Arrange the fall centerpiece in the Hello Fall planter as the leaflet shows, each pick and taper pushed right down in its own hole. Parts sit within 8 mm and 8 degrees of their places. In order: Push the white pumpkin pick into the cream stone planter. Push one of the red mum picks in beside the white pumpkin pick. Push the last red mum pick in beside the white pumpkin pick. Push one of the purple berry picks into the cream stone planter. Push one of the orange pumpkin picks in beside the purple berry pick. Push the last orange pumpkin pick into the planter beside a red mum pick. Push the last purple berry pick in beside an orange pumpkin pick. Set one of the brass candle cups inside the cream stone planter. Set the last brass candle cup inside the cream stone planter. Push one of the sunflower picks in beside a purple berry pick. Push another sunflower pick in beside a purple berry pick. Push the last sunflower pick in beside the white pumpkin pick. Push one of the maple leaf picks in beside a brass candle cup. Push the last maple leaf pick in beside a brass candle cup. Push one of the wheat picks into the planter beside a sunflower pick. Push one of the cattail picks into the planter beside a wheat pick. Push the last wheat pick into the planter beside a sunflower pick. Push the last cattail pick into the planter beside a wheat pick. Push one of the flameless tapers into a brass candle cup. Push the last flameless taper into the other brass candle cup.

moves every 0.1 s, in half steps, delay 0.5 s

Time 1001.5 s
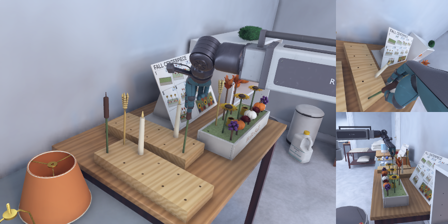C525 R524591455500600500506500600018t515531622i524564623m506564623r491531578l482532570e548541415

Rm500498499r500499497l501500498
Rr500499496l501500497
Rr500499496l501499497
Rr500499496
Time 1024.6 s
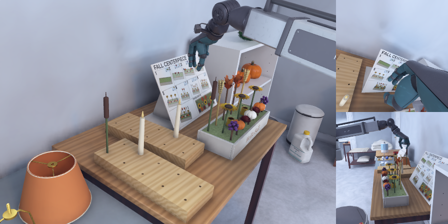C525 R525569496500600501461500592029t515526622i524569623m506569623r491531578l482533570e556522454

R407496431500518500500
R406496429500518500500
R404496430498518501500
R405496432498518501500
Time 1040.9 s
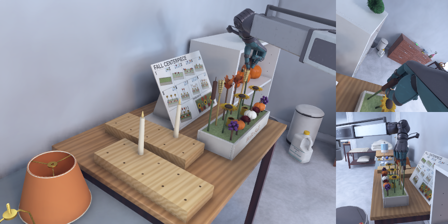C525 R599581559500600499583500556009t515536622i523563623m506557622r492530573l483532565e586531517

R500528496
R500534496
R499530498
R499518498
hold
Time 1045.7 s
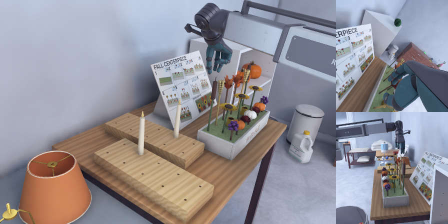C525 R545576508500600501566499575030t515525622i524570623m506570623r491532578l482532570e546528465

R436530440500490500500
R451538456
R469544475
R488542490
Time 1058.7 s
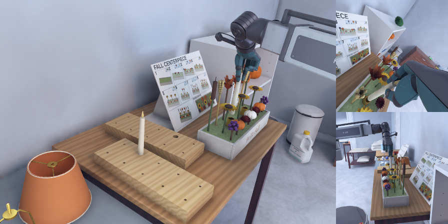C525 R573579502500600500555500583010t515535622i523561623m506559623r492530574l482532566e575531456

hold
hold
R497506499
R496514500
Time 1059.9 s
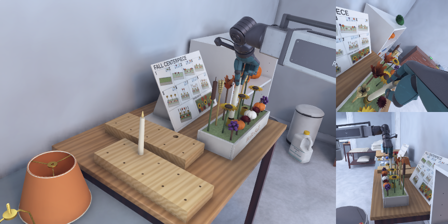C525 R573583502500600500555500583010t515535622i523561623m506559623r492530574l482532566e575533456

hold
hold
R497510499
R497522499
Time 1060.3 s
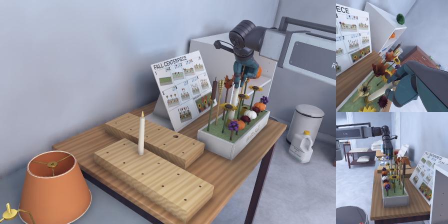C525 R573585502500600500555500583010t515535622i523561623m506559623r492530574l482532566e575535456

R497526499
R497522499
R497514499
hold
R497500499
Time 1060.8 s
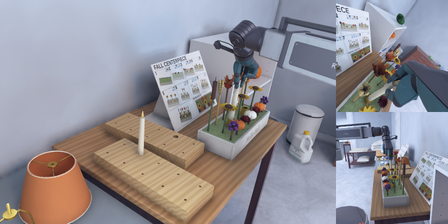C525 R573586502500600500555500583010t515535622i523561623m506559623r492530574l482532566e575537456

hold
hold
hold
Rt500501500m500499500
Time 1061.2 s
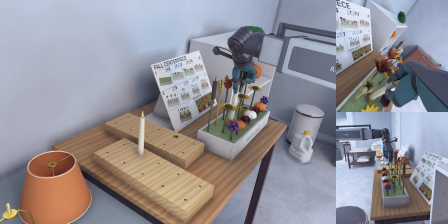C525 R573590502500600500555500583010t515535622i523561623m506559623r492530574l482532566e575539456

Rt500501500i500501500m500501500r500500501
Rt500499500r500499500
Ri500501500m500501500r500500499
Rt500498500i500501500m500501500r500500499
Rt500498500i500502500m500502500
Rt500495500i500505500m500507500r500500501l500500501
Rt500494500i500506500m500508500r500501502l500500502
Rt500495500r499501503l500500504
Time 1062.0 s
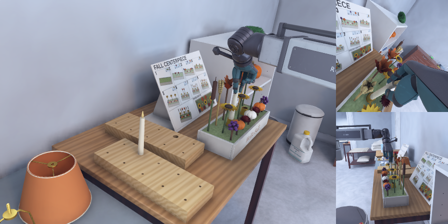C525 R573590502500600500555500583012t515534622i523562623m506560623r492530574l482532566e575539456

Rm500503500
Rl500501502
Rr500500501l500501502
hold
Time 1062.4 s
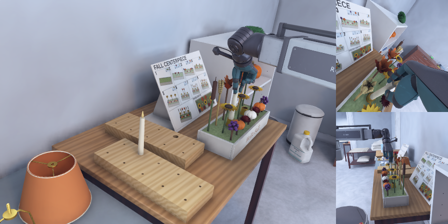C525 R573590502500600500555500583020t515530622i523566623m507564623r492530575l482532566e575539456

hold
R498474501
R498446501
R497424499
R497418499
R495424498
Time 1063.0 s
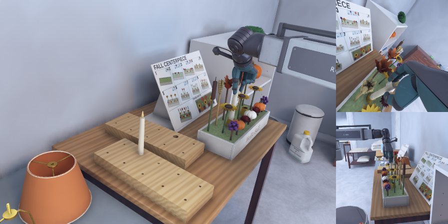C525 R573590502500600500555500583027t515527622i524569623m507569623r491531579l482532570e575539456

R488436495t500498500i500501500m500501500
R466454481500498500500
R440472465500496500500t500499500
R418490454500494500500
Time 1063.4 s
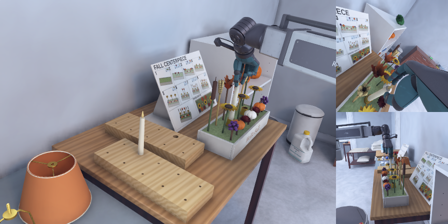C525 R573578502500600500555500583027t515527622i523569623m507569623r491531579l482532570e575528456

R405502445500492500500
R399510442497490499500
R400510443498490501500
R401512442498492501500
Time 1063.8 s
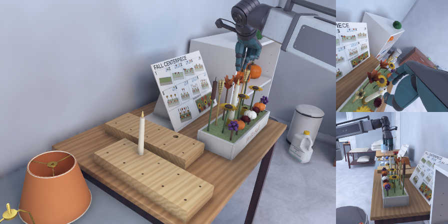C525 R568566499500600500554500584030t515525622i524570623m507570623r491531579l482532570e570519453

R400512441498492501500
R399512442498490501500
R401512442498490501500
R400512443498492501500
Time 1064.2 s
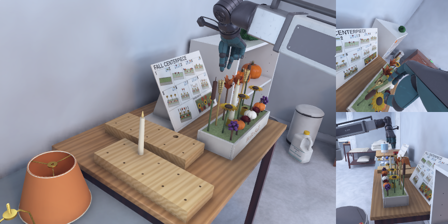C525 R549566488501600500549499587030t515525622i524570623m507570623r491531579l482532570e554520443

R402512444498492501500
R401512442498490501500
R401512442501490502500
R401514442501490502500
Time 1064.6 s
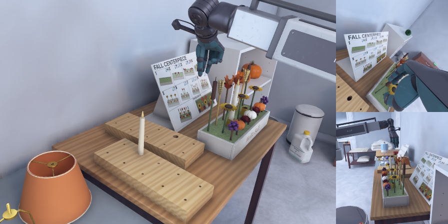C525 R528568475500600500544500590030t515525622i524570623m507570623r491531579l482532570e538522433

R405518445498490501500
R417528452498492501500
R434538462
R460552478
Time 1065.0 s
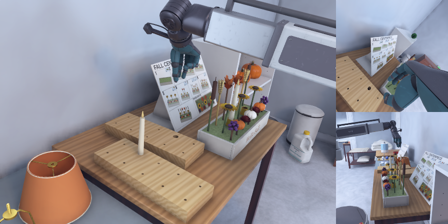C525 R510570464501600500539500592030t515525622i524570623m507570623r491531579l482532570e525523426

R486560494498498501500
R497560499
R498550501
R498530501
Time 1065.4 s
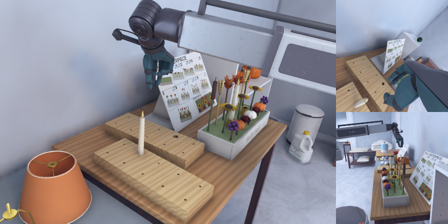C525 R489576452501600500533499594030t515525622i524570623m507570623r491531579l482532570e506528415

R501512502
hold
hold
hold
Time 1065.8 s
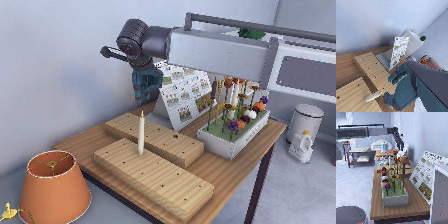C525 R486588450501600500532500595030t515525622i524570623m507570623r491531579l482532570e504538414

R501520497
R503542496
R501554497
R500554500t500501500i500499500m500498500
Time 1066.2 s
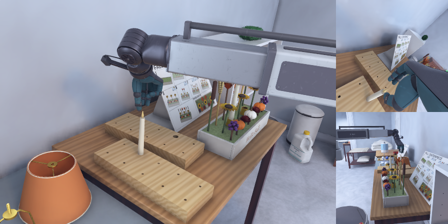C525 R486590450500600500532500595030t515525622i524570623m507570623r491531579l482532570e505539414

R500546500m500499500r500500499
R500538500t500503500i500499500m500499500r500499497l501500499
R498522501t500501500m500499500r500500499l501500500
hold
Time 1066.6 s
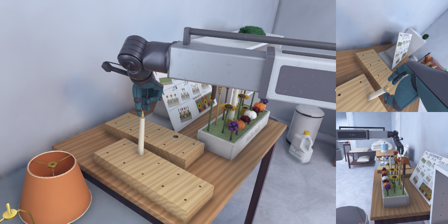C525 R487596449500600500532500595030t515525622i524570623m507570623r491531579l482532570e505543414

Rt500502500i500498500m500498500r500500498l501500499
Rt500501500i500499500m500499500r500499500l500500501
Rt500504500i500496500m500496500r500500501
Rt500504500i500495500m500495500r500500501
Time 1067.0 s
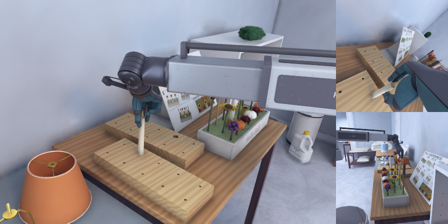C525 R486605449500600500532500595026t515527622i523569623m507568623r491531578l482532570e505552413

Rt500504500i500495500m500495500
Rt500504500i500495499m500495500r500500499
Rt500504500i500495499m500495500
Rt500504500m500495500
Rt500499500i500499500m500499500
Rt500501499i500503500m500499499
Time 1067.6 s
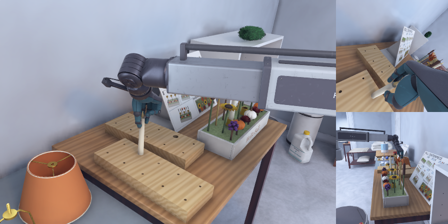C525 R486605449500600500532500595019t515530622i524565623m506564623r491531579l482532570e505552414

Rt500504499m500498499r500499497l501500499
Ri500502500r500499496l501500497
Rt500503499
Rr500499497l501500498
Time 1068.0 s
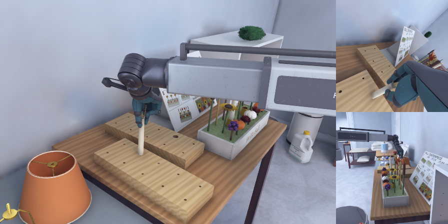C525 R487605449500600500532500595011t515534622i524559622m507559623r491531578l482532570e505552414

Rr500500497
hold
hold
R501494502
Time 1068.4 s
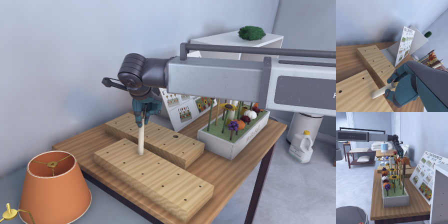C525 R487605449500600500532500595011t516534622i524562622m507559623r491531576l482532568e505552414

R501484502
R501468502
R501454502
R505442509
R512438519
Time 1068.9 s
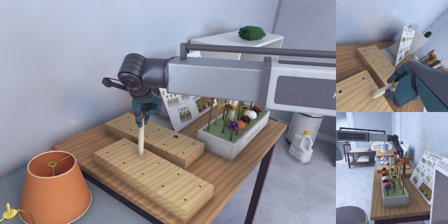C525 R487605449500600500532500595011t516534622i524562622m507559623r492530574l482532566e505552414

R526436534
R538440548
R550446562
R557450572
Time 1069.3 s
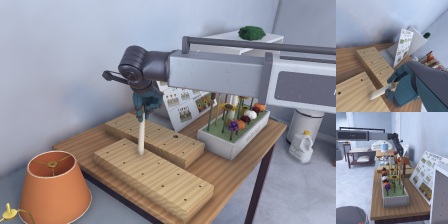C525 R487598449500600500532500595011t516534622i524562622m507559623r492531574l482532566e506544414

R562454578
R564456582
R565458584
R565458584
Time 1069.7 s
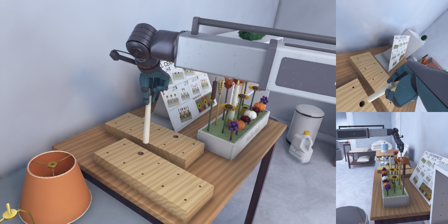C525 R493584457500600499532501595011t516534622i524562622m507559623r492531574l482532566e513533422

R567458583
R567458583
R566458581t499501500m499497499l501500500
R564458582
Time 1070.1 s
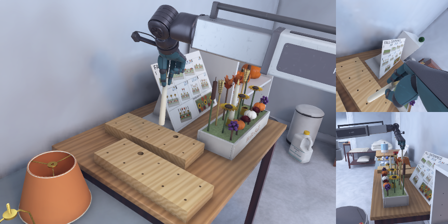C525 R505576472500600499532501595011t516534622i524562622m507559623r492531574l482532566e521527432

R564458582
R567456583
R569456579t500503499
R573456577
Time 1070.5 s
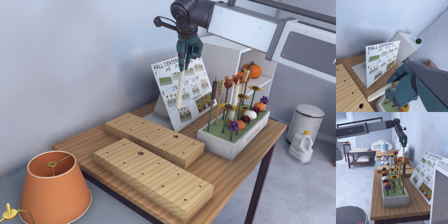C525 R519567489500600499532501595011t516534622i524562622m507559623r492531574l482532566e534520447

R577458568
R582458564
R585458553
R593458547
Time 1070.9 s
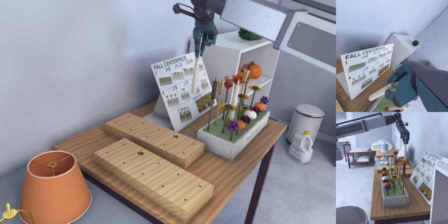C525 R535557509500600499532501595012t515533622i524562622m506558623r492531574l483531566e548510466

R597458536
R599460526502502499500
R600464516
R598470511
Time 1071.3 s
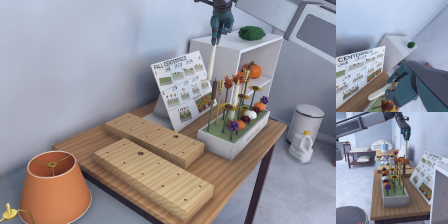C525 R552548524500600499532501595011t515534622i524562622m506558623r492531574l483531566e563502477

R586482506
R573496503
R555514501
R534528501
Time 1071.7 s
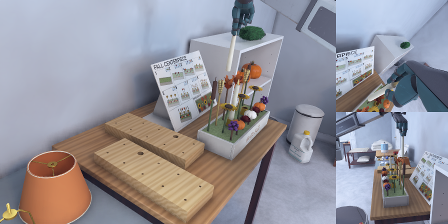C525 R573539531499600499532501595011t515534622i524562622m506558623r492531574l483531566e581495482

R517542498
R506548499
R500552500
R498554501
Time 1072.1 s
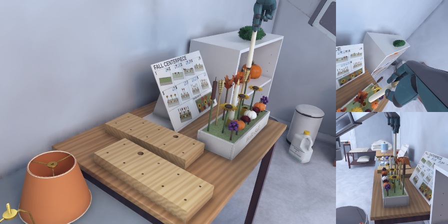C525 R591536532499600500532500595011t515534622i524562622m506558623r492531574l483531566e595495482

R497554499
R497554499
R497556499
R497554499
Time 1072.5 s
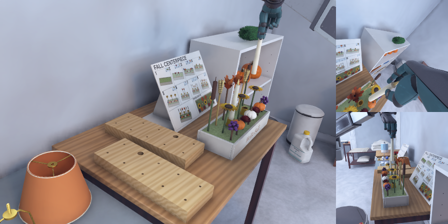C525 R595545532500600500532500595011t515534622i524562622m506558623r492531574l483531566e597503482

R499554498
R497552499
R497544499
R497538499
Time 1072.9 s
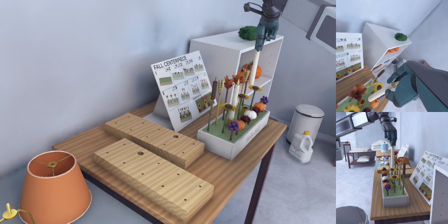C525 R595557532500600500532500595011t515534622i524562622m506558623r492531574l483531566e597513482

R497526499
R497516499
hold
hold
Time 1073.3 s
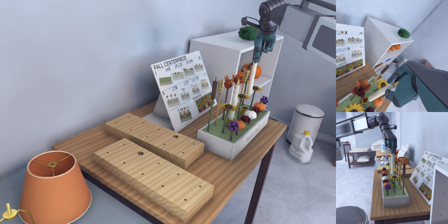C525 R595568532500600500532500595011t515534622i524562622m506558623r492531574l483531566e598521481

hold
hold
hold
hold
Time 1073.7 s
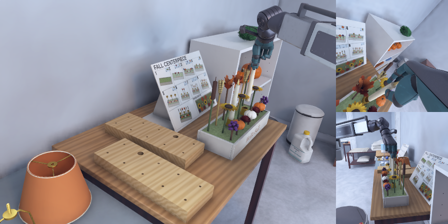C525 R595574532500600500532500595011t515534622i524562622m506558623r492531574l483531566e598526481

R497498499
hold
hold
hold
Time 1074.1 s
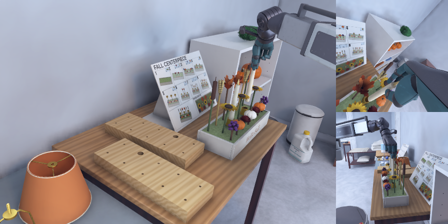C525 R595574532500600500532500595011t515534622i524562622m506558623r492531574l483531566e597526481

R497502499
R497506499
R496510502
R497514504
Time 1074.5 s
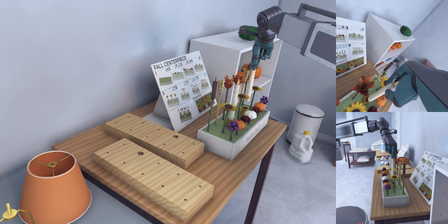C525 R594574532500600500532500595011t515534622i524562622m506558623r492531574l483531566e597526481

R496516504
R496516502
R496512502
R496506502
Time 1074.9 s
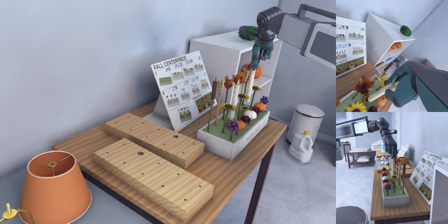C525 R594575532500600500532500595011t515534622i524562622m506558623r492531574l483531566e597527481

hold
R497500499
hold
hold
